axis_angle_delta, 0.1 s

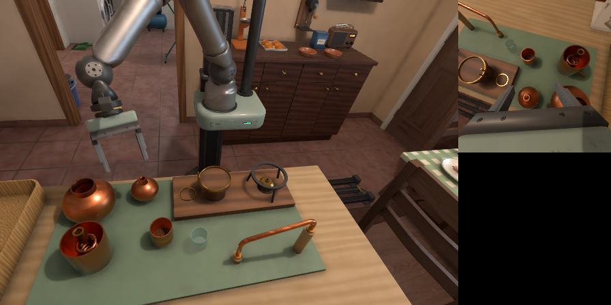R 501 -335 995, 50 21 -84, 38 -92 0, 84. Camera 960 -204 1429, -72 22 -66, 20 97 11

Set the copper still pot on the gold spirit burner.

position: -0.5 -3.6 -0.4; rotation: 0.08 -0.35 -0.93 8.8
